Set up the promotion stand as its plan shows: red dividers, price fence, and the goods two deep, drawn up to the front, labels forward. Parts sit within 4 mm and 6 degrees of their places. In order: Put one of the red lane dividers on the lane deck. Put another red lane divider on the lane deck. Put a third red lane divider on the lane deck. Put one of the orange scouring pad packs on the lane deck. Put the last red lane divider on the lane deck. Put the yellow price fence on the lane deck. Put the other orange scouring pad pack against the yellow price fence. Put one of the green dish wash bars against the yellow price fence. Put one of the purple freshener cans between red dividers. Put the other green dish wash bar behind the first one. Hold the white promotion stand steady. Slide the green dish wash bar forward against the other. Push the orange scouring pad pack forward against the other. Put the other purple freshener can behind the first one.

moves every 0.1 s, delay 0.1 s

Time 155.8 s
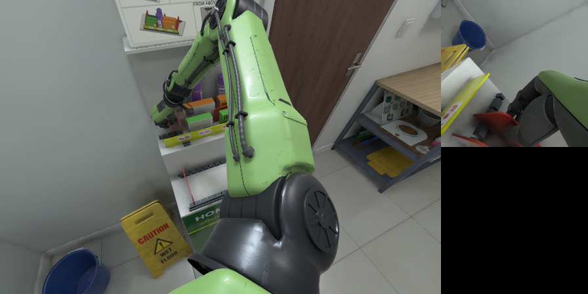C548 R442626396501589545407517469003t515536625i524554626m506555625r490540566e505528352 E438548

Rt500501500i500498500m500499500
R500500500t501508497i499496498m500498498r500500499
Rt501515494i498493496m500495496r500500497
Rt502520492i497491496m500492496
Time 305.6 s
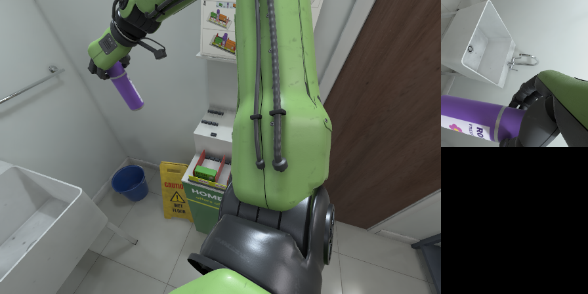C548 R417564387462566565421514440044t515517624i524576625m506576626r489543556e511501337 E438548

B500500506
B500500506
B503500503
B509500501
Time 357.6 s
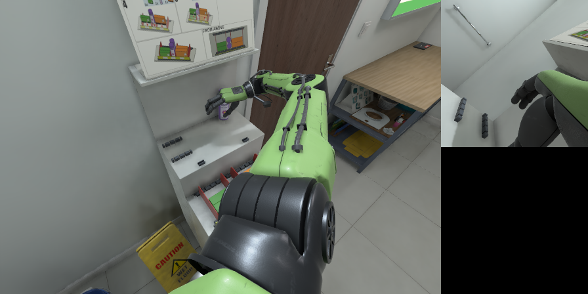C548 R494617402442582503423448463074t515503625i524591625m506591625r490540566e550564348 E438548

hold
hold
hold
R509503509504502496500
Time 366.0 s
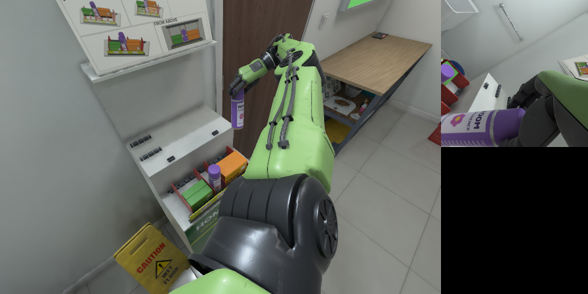C548 R513600411456588517425474439044t515515624i524573625m506574625r490543556e544552350 E438548

R492500501500500499500 B478501479
R492501502
R492501502
hold
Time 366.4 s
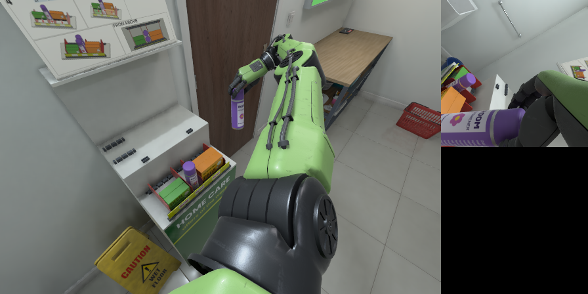C547 R513599411456588517425475439044t515515624i524573625m506574625r490543556e541552352 E438548

hold
hold
hold
hold
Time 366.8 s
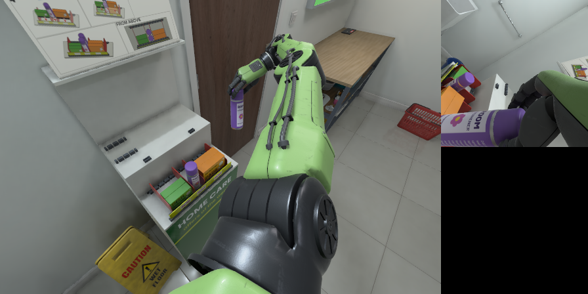C548 R513600411456588517425475439044t515515624i524573625m506574625r490543556e541552352 E438548

hold
hold
hold
R501497499
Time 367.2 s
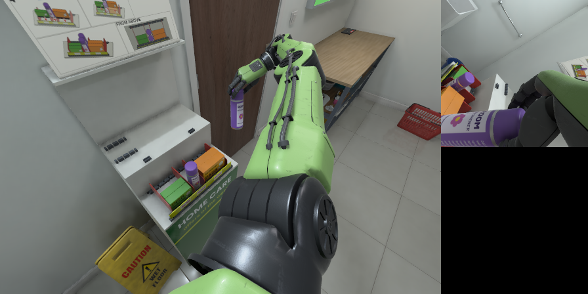C548 R513600411456588517425475439044t515515624i524573625m506574625r490543556e542552351 E438548

R500491499e500492500
R499482499e500483500
R499476499e500478500
R500475498e499478500
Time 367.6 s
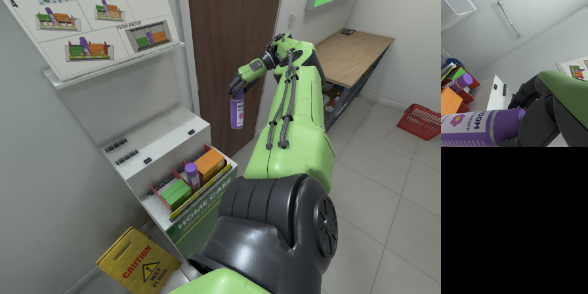C548 R513599411456588517425475439044t515515624i524573625m506574625r490543556e542551351 E438548

R500478498e500479500
R500484499e501483500
hold
hold
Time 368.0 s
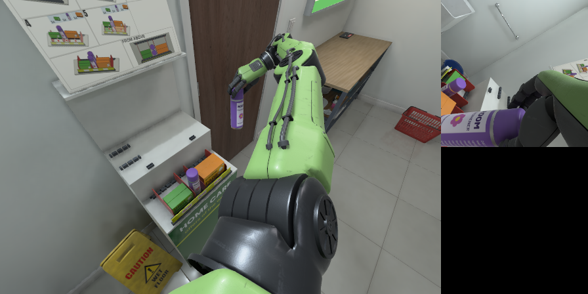C548 R513600411456588517425475439044t515515624i524573625m506574625r490543556e542552352 E438548

hold
hold
hold
R489509497501498502500
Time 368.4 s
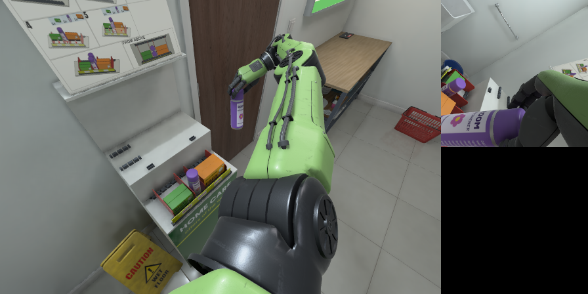C548 R513600411456588517425475439044t515515624i524573625m506574625r490543556e542552351 E438548

R477521494502497503500
R468529491502496504500
R464531489503496505500
R462531485504496505500
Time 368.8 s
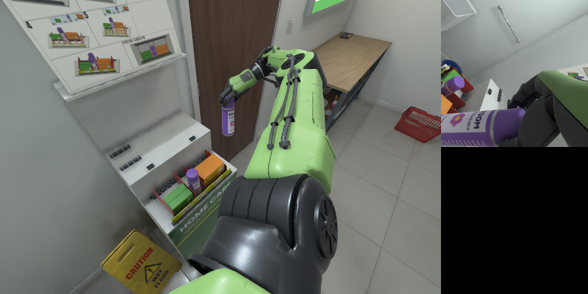C548 R503609408451586517429473435044t515515624i524573625m506574625r490543556e543554351 E438548

R461530482504497504500t503531492m500486496
R461528480505498504500
R461526477505498503500
R461525475505498502500
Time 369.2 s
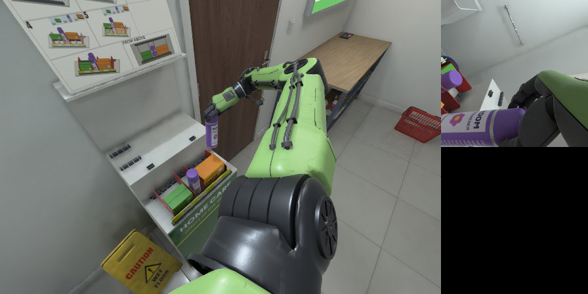C548 R485622400446582520434473430044t515515624i524573625m507574625r490543556e545556350 E438548

R461524472506499502500
R463523469507499502500
R465521466507500501500
R469518465506500500500
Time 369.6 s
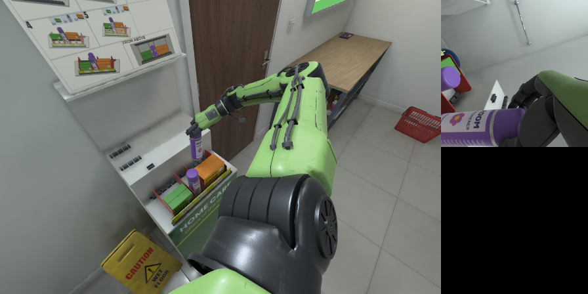C548 R469633388443578526436478426044t515515624i524573625m507574625r490543556e546558350 E438548

R473515466506501499500
R479512469506501498500
R484509473506501498500
R489506479505500499500
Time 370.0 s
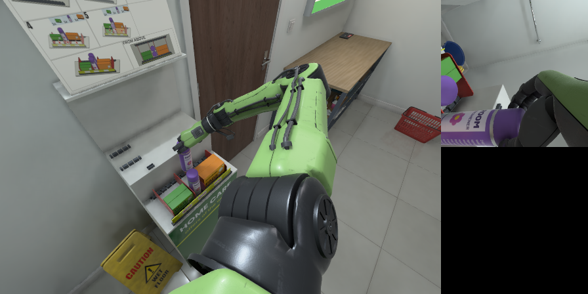C548 R457640374446576535434487426044t516515624i524573625m507574625r490543556e547559349 E438548

R494504486503500499500
R497502493
hold
hold
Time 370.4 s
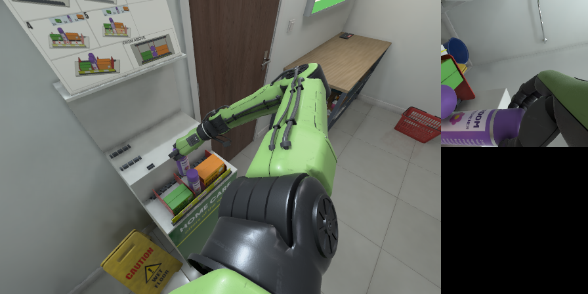C548 R456641370447576537434490425044t516515624i524573625m507574625r490543556e546559350 E438548

hold
R502502498
R504504497499500500500
R503503497
